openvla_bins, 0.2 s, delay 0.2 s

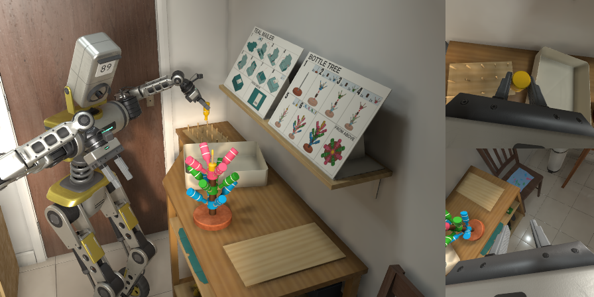R -304 96 1235, 54 83 14, -45 42 -79, 43. L -81 -217 2078, 66 61 43, 19 42 -89, 32. Base. Camera 1047, 1 -88 -47

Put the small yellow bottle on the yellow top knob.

128 128 128 128 128 128 101 135 134 90 127 138 134 61 128 128 128
